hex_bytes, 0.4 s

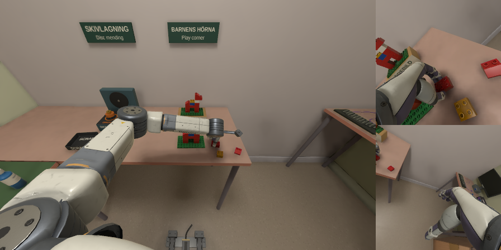R 488 231 86, 0 100 0, 40 0 92, 96, tips 15 -12 123, 21 106 124, 4 106 125, -13 107 122, -28 104 102. L 152 534 497, 0 100 0, -21 0 -98, 26, tips 15 -26 124, 24 -67 125, 6 -67 125, -10 -40 65, -21 -39 58. Base. Head 23 39. Camera 555, 0 63 78, 100 0 0

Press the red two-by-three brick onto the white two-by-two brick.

800800800800800800000800800800800800800800800800800800800800800800800801751800800800E3D81B7627947F08727CE7FB86C7CD8018007DF80A7FB7E0800800800800800
